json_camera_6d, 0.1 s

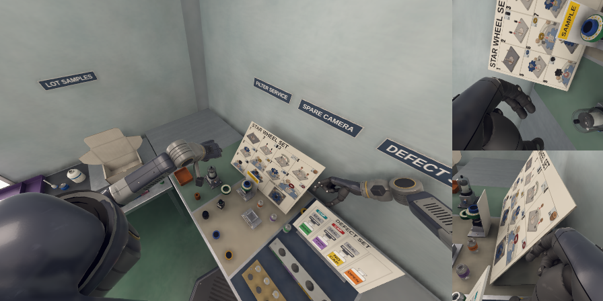R 398 190 627, -50 71 50, -34 -69 64, 36, tips 15 12 124, 15 81 126, 6 44 74, -10 40 66, -22 39 60. L -75 28 687, -23 19 96, -91 30 -28, 35, tips 15 -22 125, 24 -72 125, 7 -72 125, -10 -40 66, -21 -39 60. Base. Camera 1650, 0 -68 -73
{"right": {"position": [0.398, 0.190, 0.627], "rotation": [-0.800, -0.151, -0.581, -0.335, -0.690, 0.641], "gripper": 0.036, "thumb": [0.015, 0.012, 0.124], "index": [0.015, 0.081, 0.126], "middle": [0.006, 0.044, 0.074], "ring": [-0.010, 0.040, 0.066], "little": [-0.022, 0.039, 0.060]}, "left": {"position": [-0.075, 0.028, 0.687], "rotation": [0.339, 0.935, -0.101, -0.912, 0.301, -0.277], "gripper": 0.035, "thumb": [0.015, -0.022, 0.125], "index": [0.024, -0.072, 0.125], "middle": [0.007, -0.072, 0.125], "ring": [-0.010, -0.040, 0.066], "little": [-0.021, -0.039, 0.060]}, "base": [0.000, 0.000, 0.000]}

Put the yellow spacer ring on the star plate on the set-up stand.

{"right": {"position": [0.399, 0.226, 0.665], "rotation": [-0.804, -0.148, -0.576, -0.335, -0.688, 0.644], "gripper": 0.036, "thumb": [0.015, 0.011, 0.125], "index": [0.015, 0.081, 0.126], "middle": [0.006, 0.044, 0.074], "ring": [-0.010, 0.040, 0.066], "little": [-0.021, 0.039, 0.060]}, "left": {"position": [-0.076, 0.029, 0.686], "rotation": [0.340, 0.935, -0.099, -0.912, 0.302, -0.276], "gripper": 0.035, "thumb": [0.015, -0.022, 0.125], "index": [0.024, -0.072, 0.125], "middle": [0.007, -0.072, 0.125], "ring": [-0.010, -0.039, 0.065], "little": [-0.021, -0.039, 0.060]}, "base": [0.000, 0.000, 0.000]}
